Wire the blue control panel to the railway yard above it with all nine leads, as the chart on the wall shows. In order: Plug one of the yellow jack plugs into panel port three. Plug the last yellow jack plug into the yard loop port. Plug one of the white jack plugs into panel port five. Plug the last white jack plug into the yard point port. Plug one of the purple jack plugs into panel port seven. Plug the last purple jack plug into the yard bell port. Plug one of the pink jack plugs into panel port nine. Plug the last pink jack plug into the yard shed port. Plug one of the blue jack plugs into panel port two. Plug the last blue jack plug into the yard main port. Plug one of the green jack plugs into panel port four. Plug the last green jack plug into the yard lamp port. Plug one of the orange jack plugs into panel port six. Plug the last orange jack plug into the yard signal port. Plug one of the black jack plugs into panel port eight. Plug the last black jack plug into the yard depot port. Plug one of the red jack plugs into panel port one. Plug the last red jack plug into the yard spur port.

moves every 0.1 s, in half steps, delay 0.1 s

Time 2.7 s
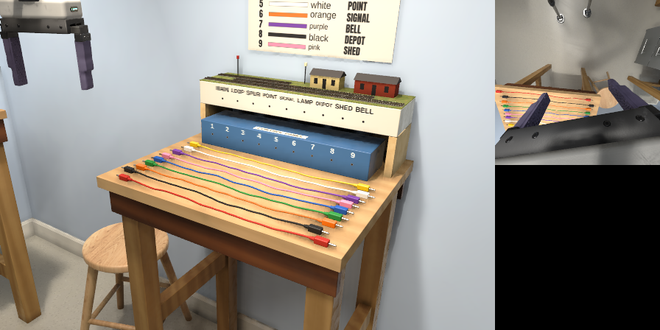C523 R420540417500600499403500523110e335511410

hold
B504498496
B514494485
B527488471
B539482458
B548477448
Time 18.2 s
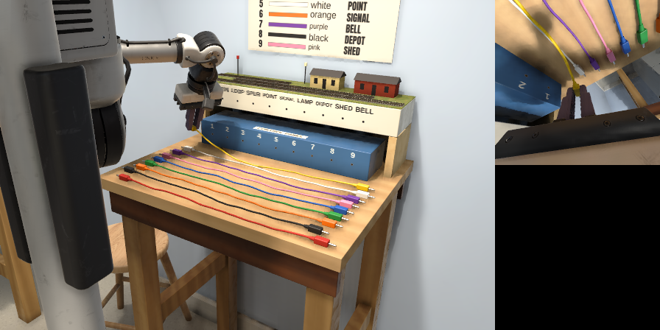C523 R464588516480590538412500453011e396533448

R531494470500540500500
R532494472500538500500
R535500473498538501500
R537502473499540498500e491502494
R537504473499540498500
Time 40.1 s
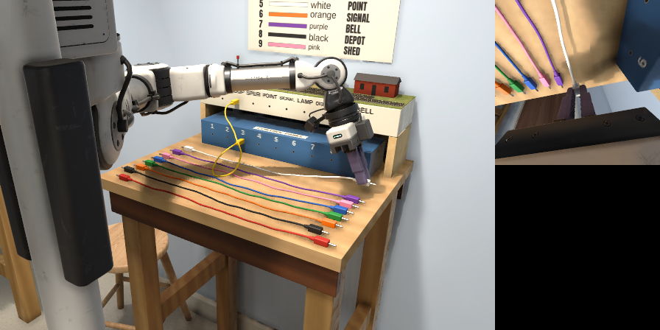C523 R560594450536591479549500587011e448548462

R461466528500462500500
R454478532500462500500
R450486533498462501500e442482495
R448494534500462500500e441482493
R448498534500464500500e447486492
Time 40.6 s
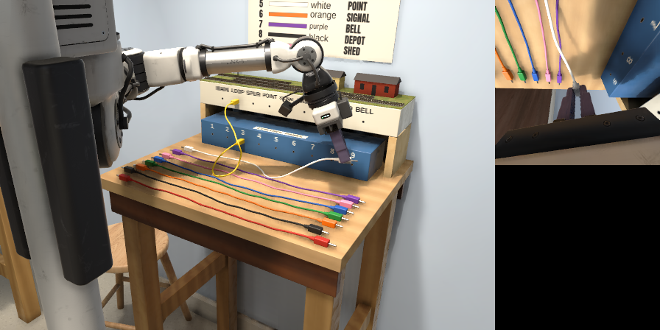C523 R548586458541591494513501599011e432541461

R448502534500464500500e446490490
R446502535498464501500e447492489
R446502535500462500500e453490487
R446502535500462500500e455490486
R446502535500462500500e452492486
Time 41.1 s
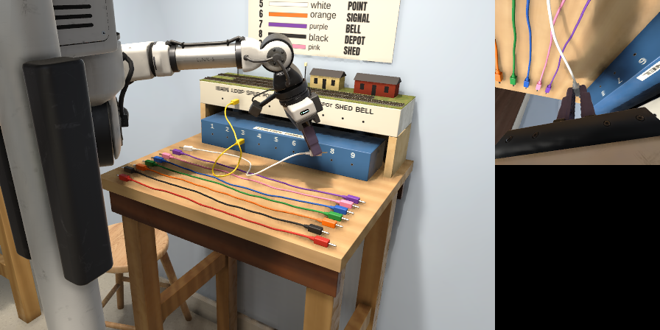C523 R536586466541591506482501598011e421539459

R445500536500464500500e454490485
R445504533500464500500e459490484
R446504535498462501500
R449504538499462503500
R450506540501462502500
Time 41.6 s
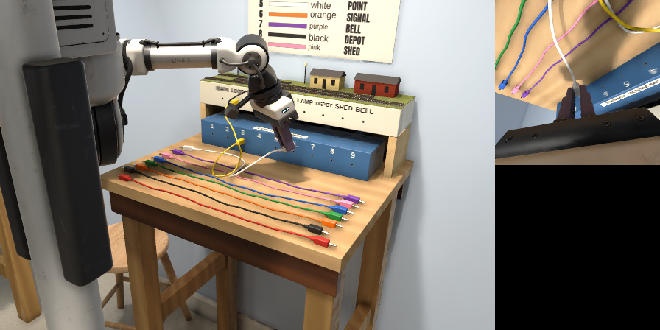C523 R520587477536591521446502584011e408537454

R455514544500462500500
R467520548500464500500e489498495
R482528550500464500500
R499530549501464502500
R509530539501476502500
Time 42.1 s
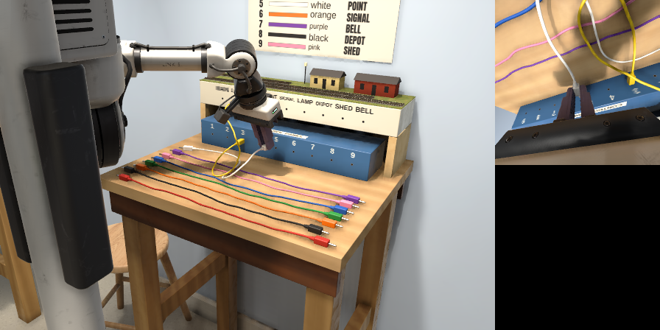C523 R511592489526591531421502561011e408538454

R515526531502488499500
R509516518
hold
hold
hold
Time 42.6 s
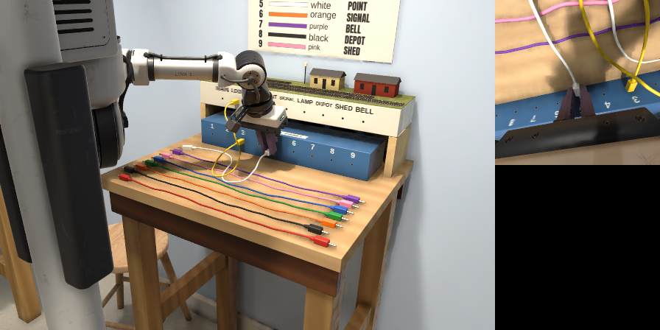C523 R513597494523591534416502554011e411540456

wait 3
R501500502
R505500504
R506500506
R505498508
R505498508
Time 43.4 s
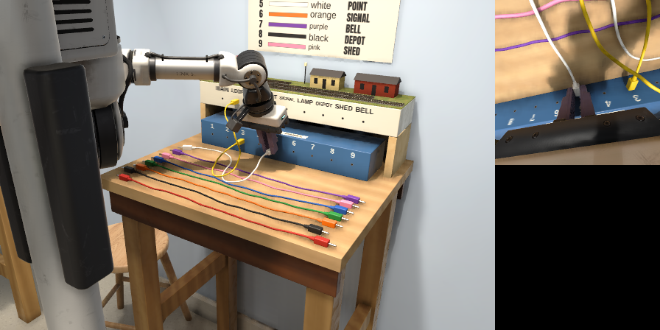C523 R514596496524591534416502554011e412540456

R507500507
R507500510
R507500510
R507500510
R508500512e512494504
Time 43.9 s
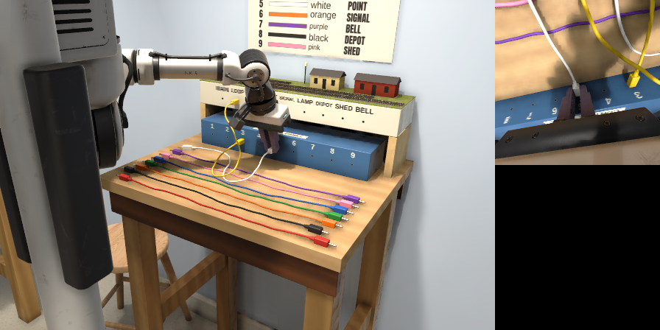C523 R515596497523591533416501554011e413540457

R509500513
R510500515
hold
R506500506
R503500501
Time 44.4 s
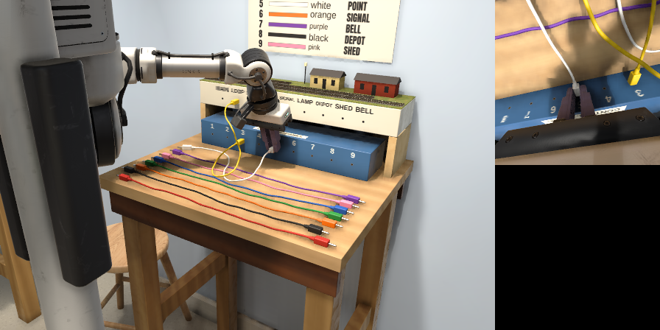C523 R516596498523592533416501554011e415540457

R500500500
hold
hold
R502500499500500500514
R502500499500500500509
hold
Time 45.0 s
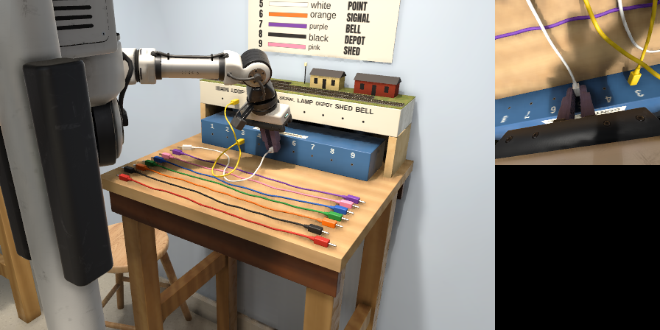C523 R516597498523591534416501554011e414540457

hold
hold
hold
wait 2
R487478480
R472458461500498500500
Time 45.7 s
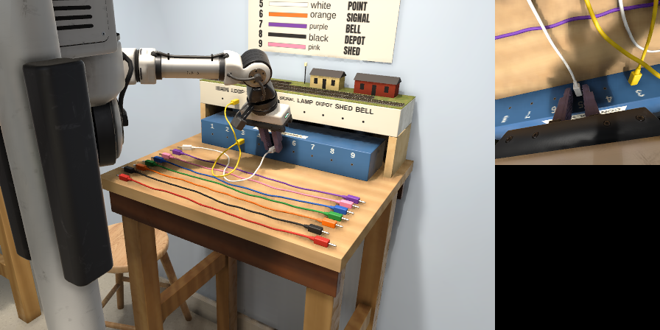C523 R516596498523591534416501554020e413539456

R463452455497488499500e466470484
R465458461493476497500e471470485
R464464474492468496500e477474487
R461468485492462496500
R458472494491462497500
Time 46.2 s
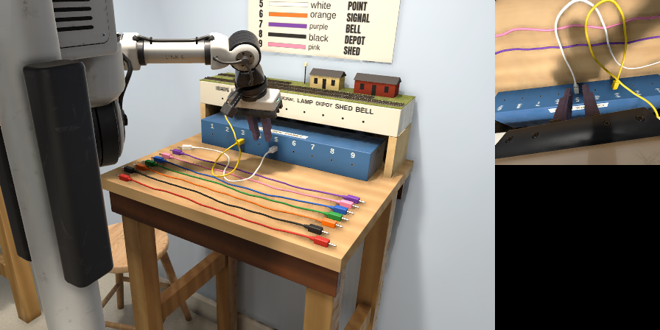C523 R508586489520592534409505541020e406533453

R456476502491462497500
R456484512491462497500
R455488520491462497500
R457492526491462497500e487490492
R458494530492460496500
